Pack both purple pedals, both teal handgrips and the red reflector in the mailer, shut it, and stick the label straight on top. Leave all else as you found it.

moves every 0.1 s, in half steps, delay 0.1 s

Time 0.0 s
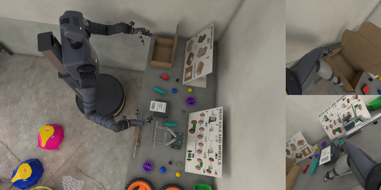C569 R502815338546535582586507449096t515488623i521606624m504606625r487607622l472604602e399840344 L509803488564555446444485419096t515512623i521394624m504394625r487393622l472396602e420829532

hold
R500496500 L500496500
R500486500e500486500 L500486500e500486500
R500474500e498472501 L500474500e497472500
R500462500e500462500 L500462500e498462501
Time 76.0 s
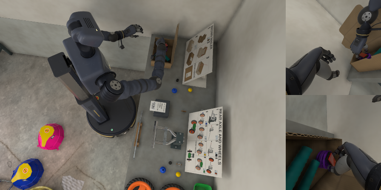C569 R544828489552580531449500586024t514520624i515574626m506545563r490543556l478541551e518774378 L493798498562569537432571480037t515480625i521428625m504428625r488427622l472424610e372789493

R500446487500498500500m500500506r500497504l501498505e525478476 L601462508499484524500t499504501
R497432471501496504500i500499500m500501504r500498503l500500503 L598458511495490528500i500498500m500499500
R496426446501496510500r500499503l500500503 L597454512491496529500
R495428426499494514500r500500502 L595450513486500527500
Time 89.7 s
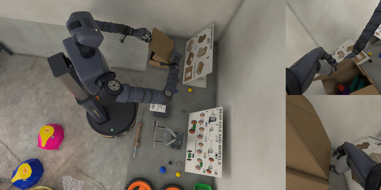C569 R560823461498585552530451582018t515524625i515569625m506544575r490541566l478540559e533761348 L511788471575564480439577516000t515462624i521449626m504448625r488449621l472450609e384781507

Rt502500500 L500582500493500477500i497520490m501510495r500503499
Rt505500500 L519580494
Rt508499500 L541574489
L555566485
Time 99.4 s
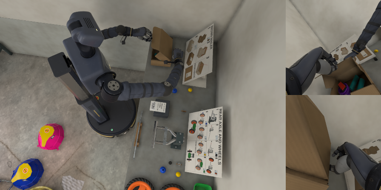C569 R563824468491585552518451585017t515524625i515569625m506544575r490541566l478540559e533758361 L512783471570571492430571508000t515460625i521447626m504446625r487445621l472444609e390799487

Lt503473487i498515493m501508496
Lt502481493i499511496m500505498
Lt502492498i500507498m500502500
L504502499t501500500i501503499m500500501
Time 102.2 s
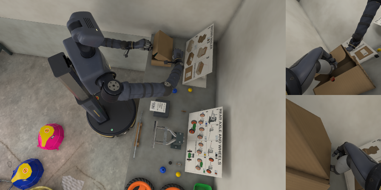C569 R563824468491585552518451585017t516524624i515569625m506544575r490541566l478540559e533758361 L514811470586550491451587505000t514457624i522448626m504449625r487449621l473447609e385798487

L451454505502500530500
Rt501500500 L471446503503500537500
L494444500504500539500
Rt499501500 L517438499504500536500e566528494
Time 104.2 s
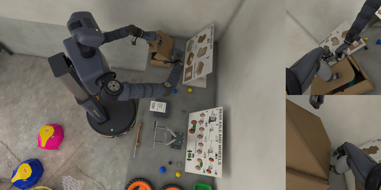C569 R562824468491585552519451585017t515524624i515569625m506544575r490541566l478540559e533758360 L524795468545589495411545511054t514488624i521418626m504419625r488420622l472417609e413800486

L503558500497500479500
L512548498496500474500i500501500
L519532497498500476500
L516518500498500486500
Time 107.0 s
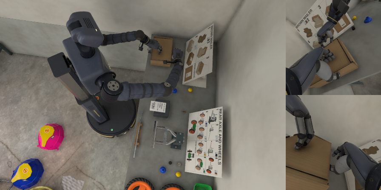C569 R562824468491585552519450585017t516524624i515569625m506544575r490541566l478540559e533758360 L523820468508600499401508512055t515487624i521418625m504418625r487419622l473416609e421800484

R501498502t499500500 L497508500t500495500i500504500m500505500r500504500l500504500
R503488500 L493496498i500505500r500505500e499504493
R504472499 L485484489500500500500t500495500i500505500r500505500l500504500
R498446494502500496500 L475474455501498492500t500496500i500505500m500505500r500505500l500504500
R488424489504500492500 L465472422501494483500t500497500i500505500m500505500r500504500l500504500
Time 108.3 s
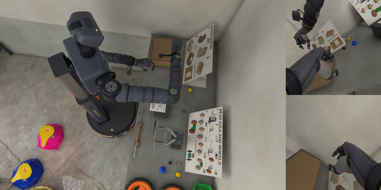C569 R555784462506581558511442581017t515524624i515569625m506544575r490541566l478540559e539735340 L512816423544590502410544500034t515477624i521428626m504428625r487427622l473425609e401811457

R493484498 L486514391499492472500e448492387
L487516393501492473500e459486396
L489516394502492475500e489490438
L491514400501494476500e527500482
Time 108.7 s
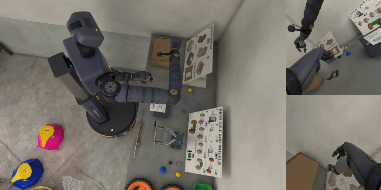C569 R553779462508581558510441580017t515524624i515569625m506544575r490541566l478540559e539732339 L509819399561579505421562494036t515479625i521428626m504428626r487427622l473425609e390809433

L493510427500496482500e542506506
L495508454499498490500e536506511
L497504479e521504506
hold
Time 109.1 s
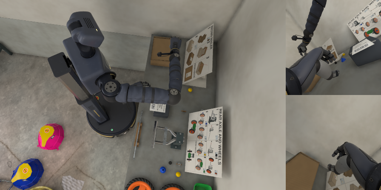C569 R553779462507581558510441580017t515524624i515569625m506544575r490541566l478540559e539732339 L508821382571570508431572492036t515479625i521427626m504428626r487427622l473425609e397810431

L500500500500500500500
hold
hold
B500500499
B500500490
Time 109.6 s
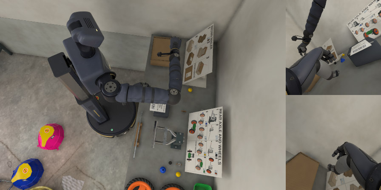C569 R553779462507581558510441580017t515524624i515569625m506544575r490541566l478540559e539732339 L508821381571570508431572492036t515479625i521427626m504428626r487427622l473425609e398810431

B500500473
B500500455
R500498494 B500500444
R500498494 B500500440
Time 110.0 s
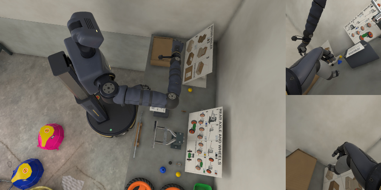C569 R558779452512581557516441579017t515524624i515569625m506544575r490541566l478540559e535732330 L507821374572570502430572497036t515479625i521427626m504428626r487427622l473425609e401810433

R500500497 L499500498 B500500443
B500500452
R500500503 B500500468
R500500506 B500500487
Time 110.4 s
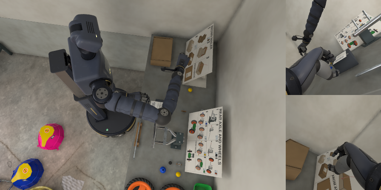C569 R567779425521581555529441575017t515524624i515569625m506544575r490541566l478540559e523732310 L503821358571570490431572509036t515479625i521427626m504428626r487427622l473425609e409810434

L501500504
R500500506
hold
hold
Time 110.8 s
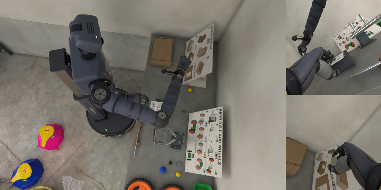C569 R568779423523581554531441575017t515524624i515569625m506544575r490541566l478540559e521732308 L502821357571570489431572511036t515479625i521427626m504428626r487427622l473425609e410810435

hold
L521506497t500494500i500506500m500506500r500505500l500504500e528504502
L541510496e558506506
L550508494t500494500i500506500m500506500r500505500l500504500e566502504
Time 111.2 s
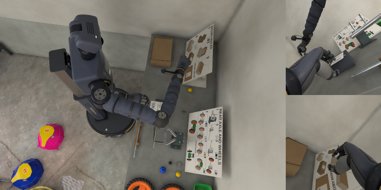C569 R568779423523581554531441575017t515524624i515569625m506544575r490541566l478540559e522732308 L504822356571570489431572511034t515478625i521429626m504429626r487428622l473426609e412810435

L546504492t500495500i500506500m500506500r500506500l500505500e561500503
L532500494t500495500i500506500m500506500r500505500e548498504
L519500497t500495500i500506500m500506500r500506500l500505500e532498504
L510498499t500495500i500507500m500506500r500506500l500505500
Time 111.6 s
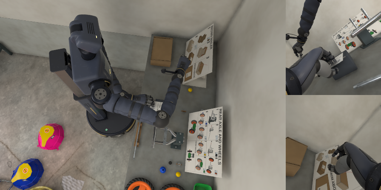C569 R568779423523581554531441575017t515524624i515569625m506544575r490541566l478540559e522732308 L514823355571570489431572511018t515470625i521437626m504437626r487436622l473432609e425811436

Lt500495500i500506500m500506500r500506500l500505500
Lt500495500i500507500m500500499r500506500l500505500
Lt500494499i500503499r500506500l499505500
Li500504498m500504498r500508500l499509500
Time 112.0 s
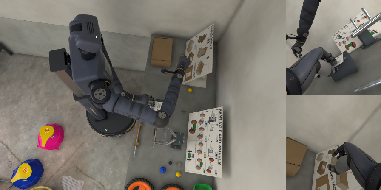C569 R568779423523581554531441575017t515524624i515569625m506544575r490541566l478540559e522732308 L515823355571569489431572511010t515467625i521443626m504441627r487442622l473437609e427810436

Lt500491497i500506497m500505499l500508500
Lr500503499
Lr501504498
Ll500501500
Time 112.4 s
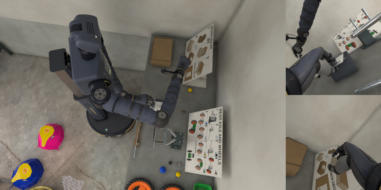C569 R568779423523581554531441575017t515524624i515569625m506544575r490541566l478540559e522732308 L515822355571569489432572511005t515465625i521445625m504443625r487447623l473447609e427810436

Lr501503499
Lt501492497i499505498m500503499
L503496500t501491497e508500504
L506486500e516500507
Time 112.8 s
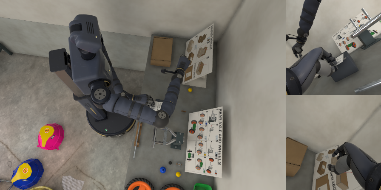C569 R568779423523581554531441575017t515524624i515569625m506544575r490541566l478540559e522732308 L515822355571569489432572511004t515463624i521446625m504444625r487447623l473448609e427810436

L507470499t501491497i500506498m500504499r500504498e526498509
L510456499t501492497i500506498e536496509
L507440499t500492497i499507498e547492510
L504430499t500491497e557488509
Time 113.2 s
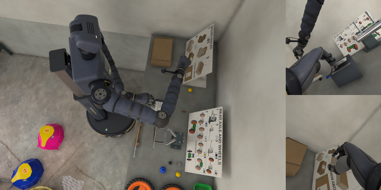C569 R568779423523581554531441575017t515524624i515569625m506544575r490541566l478540559e522732308 L516816355571570489431572511000t516459623i521447624m504446624r488450621l473448609e433810437

L504424499t500490497i499507497m501503498e565484508
L507426502t501489496i500508497m501504498l500501500e570480509
L510434515e569476520
L512448527e566476531
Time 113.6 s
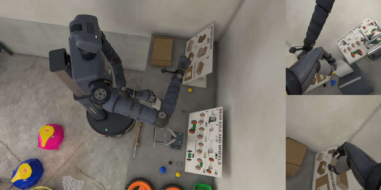C569 R568779423523581554531441575017t515524624i515569625m506544575r490541566l478540559e522732308 L518800355571569489431572511000t515458623i521448625m504447624r487451621l473448609e447807439

L509466526e549480529
L506480519i499509496e530486519
L503490510
hold
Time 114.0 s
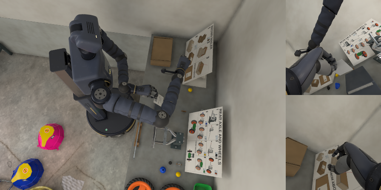C569 R568779423523581554531441575017t515524624i515569625m506544575r490541566l478540559e522732308 L520792360571570489431572511000t515459623i521448625m505447624r487451621l473449609e458802445

hold
hold
L503498513e514492517
L506496532e517490535
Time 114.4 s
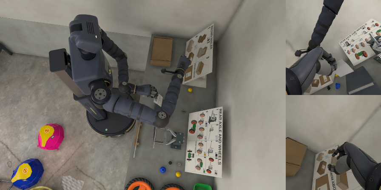C569 R568779423523581554531441575017t515524624i515569625m506544575r490541566l478540559e522732308 L520792361571570489431572511000t515459623i521448625m505447624r487451621l473449609e458802445

L512496561e506494560
L516500584t500490497m500505498e496496582
L518502595e490490593
L519502599e485484597
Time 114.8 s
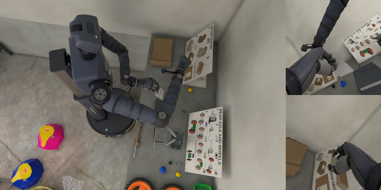C569 R568779423523581554531441575017t515524624i515569625m506544575r490541566l478540559e522732308 L523791375571570489431572511000t515459623i521449625m504447624r487451621l473449609e460800458

L519502599e481478598
L517502601e477474596
L516502599500498500500e473468594
L516502599e470462591
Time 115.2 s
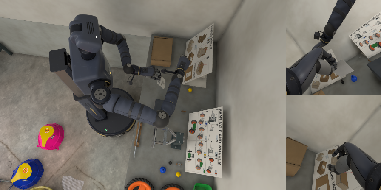C569 R568779423523581554531441575017t515524624i515569625m506544575r490541566l478540559e522732308 L526792395571570489431572511000t515459623i521448625m504447625r487451621l473449609e455796479

L517502601e466456589
L517502601e459452585
L516502599m500506497l500501500e455448577
R497502503 L516504599e453444571
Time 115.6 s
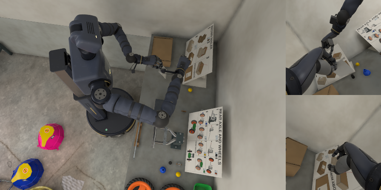C569 R568779423523581554531441575017t515524624i515569625m506544575r490541566l478540559e522732308 L530792417571570489431572510000t515459623i521448625m504447625r487451621l473449609e448786499

R488508510500498500500 L516504599e452444564
R475516524500496500500 L517502601e453444556
R460532542500494500500 L517502601500498500500e455446549
R443548556500494500500 L517502601e456448540
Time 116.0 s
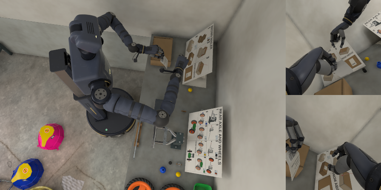C569 R564781427522581555529441575017t515524624i515569625m506544575r490541566l478540559e522734309 L534793442571570489431572510000t515459623i521449625m504448624r487451621l473450609e437774514

R435556563500492500500 L517504601e458450533
R437556564500492500500 L516504599e460456527
R438554563500492500500 L515504595e464464520
R443550559500492500500 L514504588e470472515
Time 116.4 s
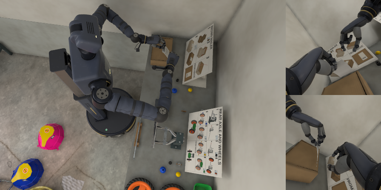C569 R550794441518581556525442577017t515524624i515569625m506544575r490541566l478540559e523747318 L538793464571570490431572510000t515459623i521449625m504448624r487451621l473450609e428763522

R461538549 L510506565502498499500e481484508
R483522536502498499500 L507506539e490494503
R494510518 L504502517e496498501
L501500504e497500500
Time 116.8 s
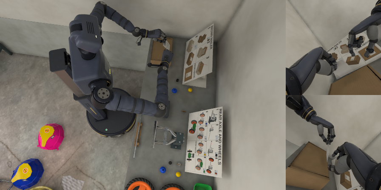C569 R543801451516581556522441578017t515524624i515569625m506544575r490541566l478540559e522756327 L540795476571569490431572510000t515459623i521449625m504448624r487451621l473450609e423759524

hold
hold
R504502507 L500516497
R507506518 L500532497
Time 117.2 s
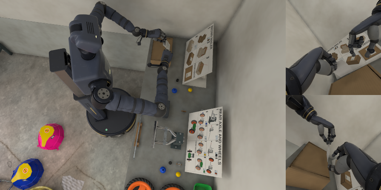C569 R543801451516581557522441578017t515524624i515569625m506544575r490541566l478540559e522757328 L540795477571569491431572510000t515459623i521449625m504448624r487451621l473450609e423759524

R511514535 L494534500
R514520551 L488530502
R514524556 L479528503
R514526556500500500500 L470528505
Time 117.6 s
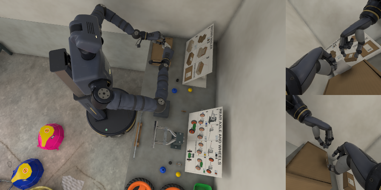C569 R546804460516581557522441578017t515524624i515569625m506544575r490541566l478540559e521759336 L539802476571569491431572510000t515459623i521448625m504448624r487451621l473450609e422763522

R515526555 L469530503
R515526555500500500500 L473532502
R515530555 L477540504
R514532551 L479546503e489512493
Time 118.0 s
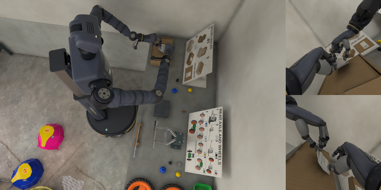C569 R549811472515581557522441578017t515524624i515569625m506544575r490541566l478540559e519763350 L532809477572569491431572510000t515459623i521448625m504448624r487451621l473450609e417764521

R509534535 L483540501
R503532516 L490528501
R503518503 L496514498m501506496
R502512499t499495501
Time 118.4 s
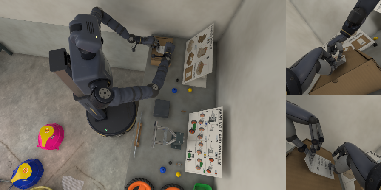C569 R551816479516581557522441578013t515528624i515569625m506544575r490541566l478540559e514767362 L529816478572569491432572510000t515459623i521449625m504448624r487451621l473450609e415767520

R501510502t499493502
Rt499491502
Rt499490502 Lt501492497i500507498m500504498
Rt500488502 Lt500497499i500502499m500501499
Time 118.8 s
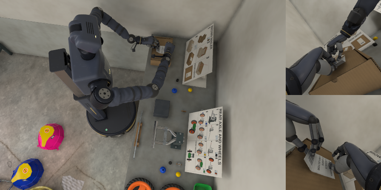C569 R551817478516581557522441578011t515531623i515569625m506544575r490541566l478540559e513767362 L529817478572569491432572510000t514460624i521449624m505448623r487451621l473450609e415767520

Rt500487502 Lt500501500i500499500m500499500r500499500l500499500
Rt500486502 Lt500502500i500497500m500497500r500497500l500497500
Rt500485502 L501500502t500503500i500496500m500496500r500496500l500496500
Rt500484502 L501498502500498500500t501504500i500495500m500495500r500495500l500495500
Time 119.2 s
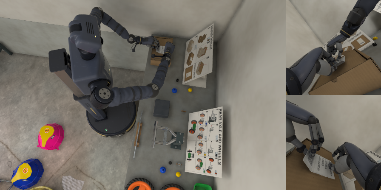C569 R551817479516581557522441578012t515530623i515569625m506544575r490541566l478540559e513767362 L529817477572569491431572510000t514461624i521448625m505447623r487450621l473449609e415767520

Rt500484502 Lt501507500i500493500m500494501r500491500l500489500
Rt500483502 L501498502t501507501i500494501m500494502r500491501l500493500
Rt500482502 L501496502t502506501i500495501r500493501l500494500
Rt499481502 Lt502504500l500496500
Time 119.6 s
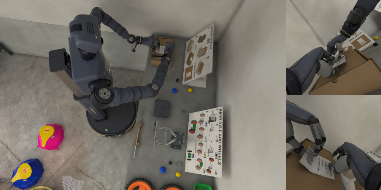C569 R551816479516581557522441578013t515529623i515569625m506544575r490541566l478540559e513767362 L529817478572569491431572509015t514469624i521440625m505440625r487439621l473439609e415767520

Rt500480502 L500496500
L497498500
Rt500479502 L491498502m499499500
Rt499480502 L484498503t501500500
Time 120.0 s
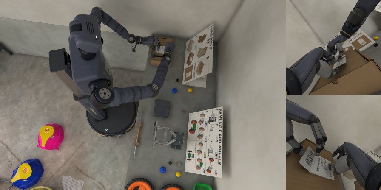C569 R551816479516581557522441578016t516526624i515569625m506544575r490541566l478540559e513767362 L529816477572569491431572509019t515472624i521438626m505438625r487438622l473435609e415767520

L477498504t501499500
R505516496 L471500506498502501500
Rt494482501 L468500506t500498500
Rt491482501 L478498505
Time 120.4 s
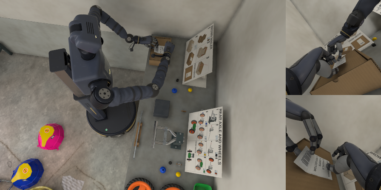C569 R550816479515581557522441578017t521524625i515569625m506544575r490541566l478540559e514766362 L525816478572569491431572509018t516471624i521438626m504438625r487438622l473435609e412765521

Rt490482501 Lt499498500
Rt489482501
R510518494t489482501 L506502500
Rt488482500 L504502499
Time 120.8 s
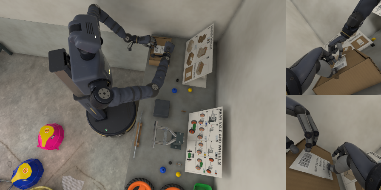C569 R550815479515581557522441578017t519524625i515569625m506544575r490541566l478540559e513766362 L522815479571569490431572509016t515469624i521438626m504438625r487438622l473435609e411762522

Rt488482500 L501502502
R512518492t487482499 L491502505
R515518493t487482499 L478504508
R515516493t487482499 L456508513
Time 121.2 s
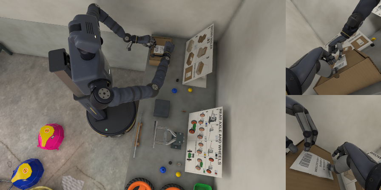C569 R550815479515581557522441578017t517525625i515569625m506544575r490541566l478540559e514766362 L520815479571569490431572509016t515469624i521438626m504438625r487438622l473435609e410762522

Rt488482500 L442514518
L456534513
R508516494 L482554507
R499516496 L500552503
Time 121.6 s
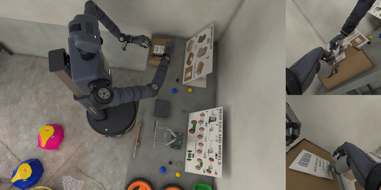C569 R550815479515581557522441578018t513524624i515569625m506544575r490541566l478540559e514766362 L510819482572569490431572509016t515469624i521438626m504438625r487438622l473435609e406756524

R486516496t493483500 L507538502
R467516499t496483500 L506520500
R449514502t498483501
R436514505t505482502
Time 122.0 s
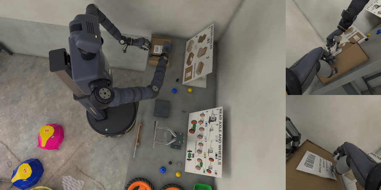C569 R545816479516581557522441578017t502524623i515569625m506544575r490541566l478540559e513768360 L510827482572569490431572509016t515469624i521438626m504438625r487438622l473435609e407762521

R433514507t508484502 Lm501499501
R433514507t511485502
R436516508t513485502
R448514507t515485503
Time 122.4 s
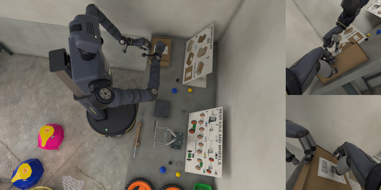C569 R532816481517581556521441578019t503523623i515569625m506544575r490541566l478540559e512772358 L510827482571569490431572509016t515469624i521438626m504438625r487438622l473435609e407762521

R464512504t512487502e490516501
R479512503t513488502
Rt513489502
Lm499498500
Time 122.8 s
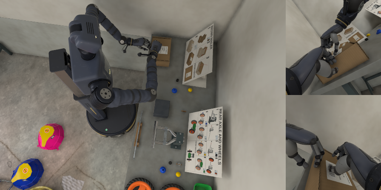C569 R526816482517581556522441578020t513522624i515569625m506544575r490541566l478540559e510775358 L510827482571569490431572509016t515469624i521438626m505438625r487438622l473435609e406762521

Rt509490501
hold
Rt505490501
R497504500t503480500i500509500 L494498502t500508500i500491500m500489501r500491500l500492500
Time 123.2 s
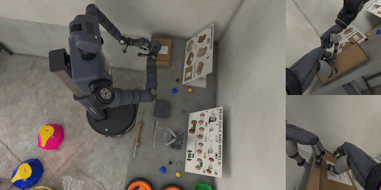C569 R525816482516581557522441578019t519523625i515569625m506544575r490541566l478540559e510775358 L510827482571569490431572509016t515469624i521438626m504438625r487438622l473435609e406762521

R497492500t503472499i500515500 L481490506t500517500i500483500m500483500r500483500l500487500
R497474490t501471498 L467478510m500483500l500487500
R497456471t499476497 L455460515m500491500r500491500l500490500
R497444450t498489498 L454442520m500498500
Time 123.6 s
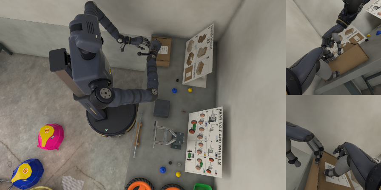C569 R525812481516581556522442578051t522498624i515583625m506544575r490541566l478540559e512773357 L505824484571569490431572509047t515484624i521422626m504421625r487422622l473422610e405757523

R495442433t495510501 L460430527
R495448426t495515502 L470434526
R494452429t496514501e526460428 L480452520
R495460441 L489474512
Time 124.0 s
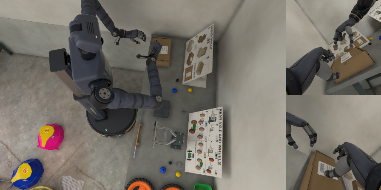C569 R524801468516581557522441578047t517502624i515584625m506544575r490541566l478540559e518766343 L497811489571570490431572509050t515486624i521421626m504420625r487421622l473418610e403737527

R496472459t499503500 L497490505
R497486479
R498496491t500501500
hold
